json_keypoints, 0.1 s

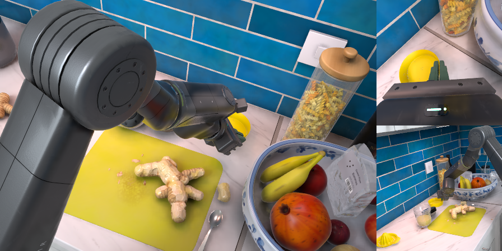R 723 -221 34, 59 -46 -67, -69 -71 -12, 3. Camera 137 -259 674, 65 20 -74, 39 -91 9
{"arm": {"points": [652.1, -165.6, 114.1, 730.4, -212.5, 35.4, 714.6, -228.9, 32.8]}}

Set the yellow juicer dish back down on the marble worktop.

{"arm": {"points": [652.6, -165.7, 112.4, 737.4, -205.9, 34.7, 708.5, -235.8, 29.9]}}
